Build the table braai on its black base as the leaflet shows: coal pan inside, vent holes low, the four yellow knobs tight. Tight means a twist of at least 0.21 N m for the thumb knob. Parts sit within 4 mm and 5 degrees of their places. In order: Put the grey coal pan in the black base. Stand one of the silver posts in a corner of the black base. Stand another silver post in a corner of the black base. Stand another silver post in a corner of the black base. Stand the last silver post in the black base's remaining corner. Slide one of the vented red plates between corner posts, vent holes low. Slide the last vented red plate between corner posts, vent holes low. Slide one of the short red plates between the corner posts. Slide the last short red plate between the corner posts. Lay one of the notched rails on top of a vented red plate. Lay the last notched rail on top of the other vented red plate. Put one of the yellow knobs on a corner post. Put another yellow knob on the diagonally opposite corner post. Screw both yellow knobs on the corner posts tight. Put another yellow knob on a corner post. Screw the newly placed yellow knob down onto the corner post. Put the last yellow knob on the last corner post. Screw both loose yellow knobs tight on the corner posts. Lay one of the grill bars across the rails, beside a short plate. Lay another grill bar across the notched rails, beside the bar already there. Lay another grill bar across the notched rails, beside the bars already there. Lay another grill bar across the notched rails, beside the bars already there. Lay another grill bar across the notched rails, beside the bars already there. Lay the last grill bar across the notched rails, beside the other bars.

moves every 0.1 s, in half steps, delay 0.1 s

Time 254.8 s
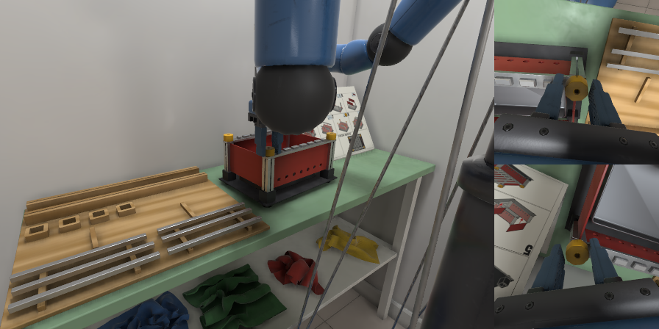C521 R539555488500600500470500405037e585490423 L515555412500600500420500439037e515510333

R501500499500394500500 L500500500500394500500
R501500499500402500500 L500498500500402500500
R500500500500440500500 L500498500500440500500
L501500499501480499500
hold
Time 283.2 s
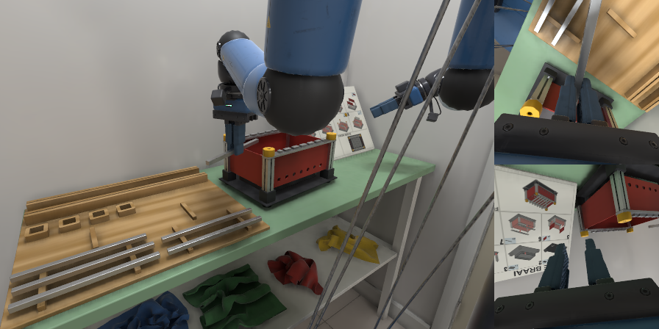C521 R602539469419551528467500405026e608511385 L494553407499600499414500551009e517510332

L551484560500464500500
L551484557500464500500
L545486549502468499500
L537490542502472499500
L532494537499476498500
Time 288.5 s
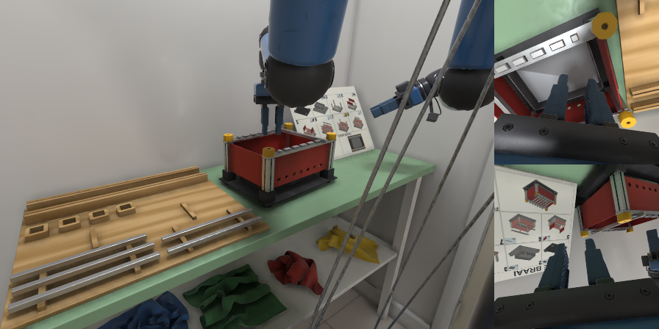C521 R603539469419551528468500405026e608511385 L517547430500600501400500492026e520505351

L450500438500532500500
L457506446500528500500
L464516456498522501500
L464528456498524501500
L455540447498530501500
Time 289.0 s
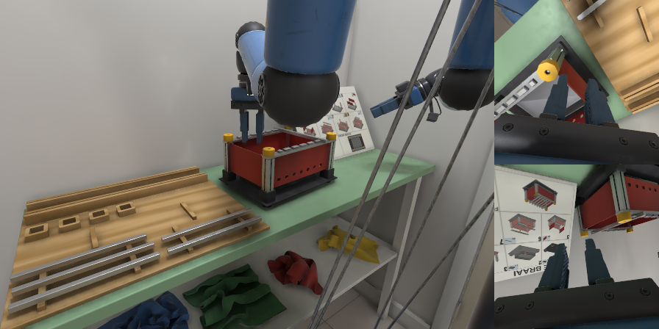C521 R603539469419551528468500405026e608511385 L504549414500600500402500521026e518509338

L448548437501532502500
L448548432501534502500
L448548432500534500500
L447548435500534500500
L447548435501534502500
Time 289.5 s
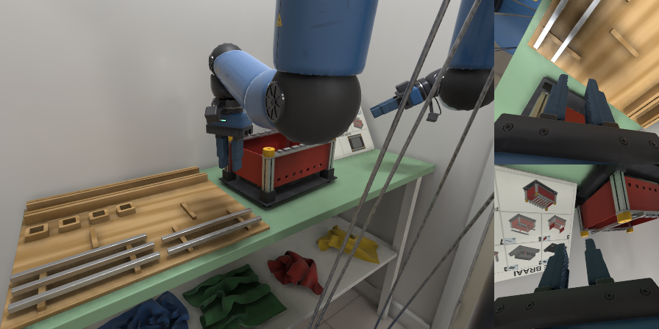C521 R603539469419551528467500405026e608511385 L492560399500600500412500547026e520511323

L447548435501534502500
L447550435499534503500
L447550435499534503500
L454544440498532501500
L463534454500526500500
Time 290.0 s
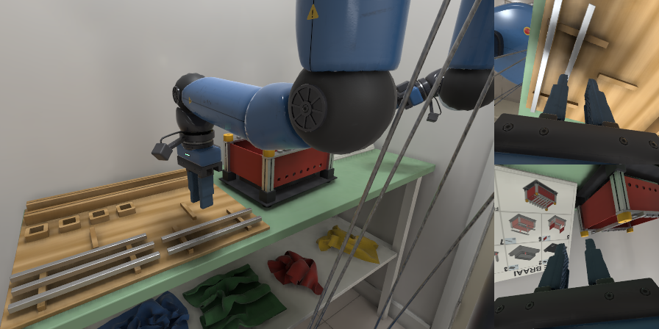C521 R603539469419551528467500405026e608511385 L475575379500600501434500575026e525510316

L474522471501516502500
L489508488
hold
hold
hold
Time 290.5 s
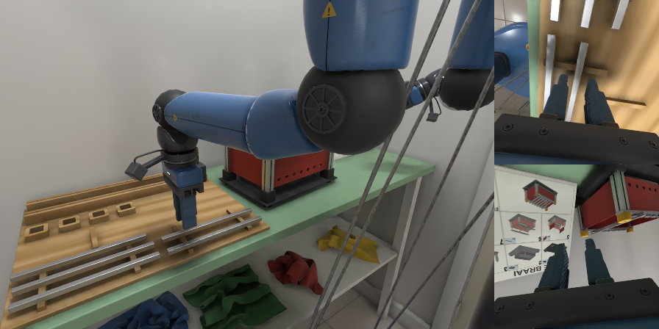C521 R602539469419551528467500405026e608511385 L470580372500600501444499583026e526510316

L521512514
L540524529498500501500
L544528529
L538528526
L530522519
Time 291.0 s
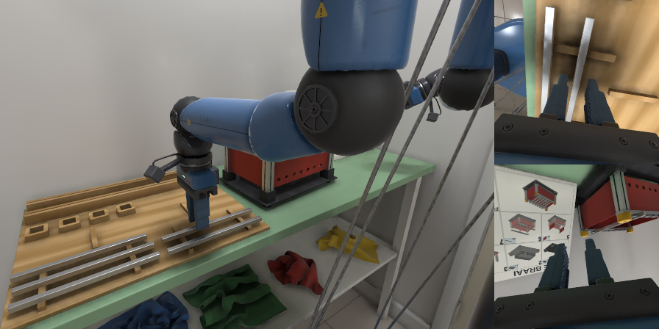C521 R603539469419551528467500405026e608511385 L476584377499600500444500583026e525510315

L518514513
L510508506
hold
hold
L500498500502500499474
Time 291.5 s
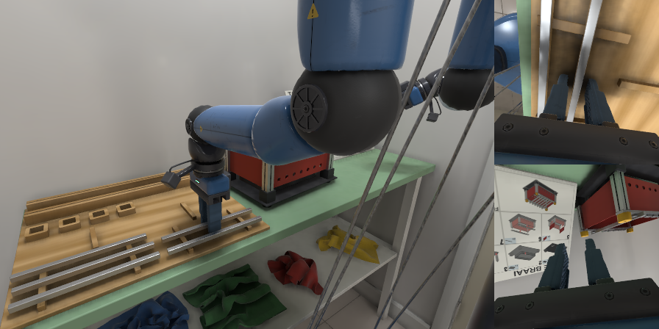C521 R603539469419551528467500405026e608511385 L481588380499600500444500583026e525510315

hold
hold
hold
hold
hold
